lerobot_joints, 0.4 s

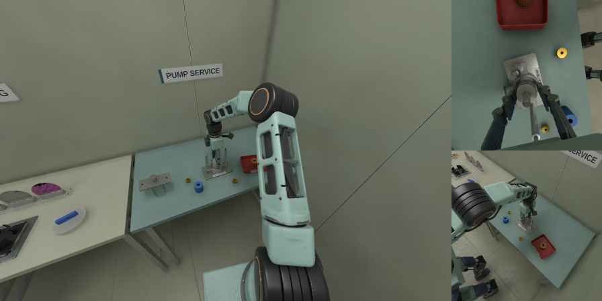R joints 14 51 33 82 -30 57 -76, 606 61 80, -1 0 -100, -98 -19 1, 53. Torso joints 397. Base. Camera 3 119 691, 74 -14 -66, -19 -98 0
{"j1.pos": 14.4, "j2.pos": 50.5, "j3.pos": 32.7, "j4.pos": 81.6, "j5.pos": -29.9, "j6.pos": 57.0, "j7.pos": -75.6, "grip.pos": 38, "t1.pos": 396.8, "forward.pos": 0.0, "left.pos": 0.0, "turn_left.pos": 0.0}

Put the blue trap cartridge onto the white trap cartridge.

{"j1.pos": 14.9, "j2.pos": 48.4, "j3.pos": 33.5, "j4.pos": 81.2, "j5.pos": -28.9, "j6.pos": 59.2, "j7.pos": -76.2, "grip.pos": 43, "t1.pos": 396.8, "forward.pos": -0.2, "left.pos": 0.1, "turn_left.pos": 0.0}
